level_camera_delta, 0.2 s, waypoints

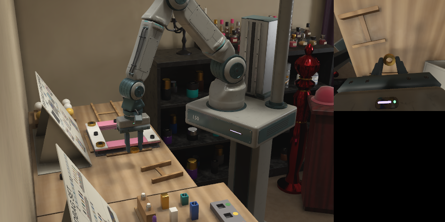R -119 683 1362, 0 100 0, -93 0 -37, 34. Base. Camera 760, 0 37 93, 100 0 0

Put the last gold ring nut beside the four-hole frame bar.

R550491618500417500466 B500500500
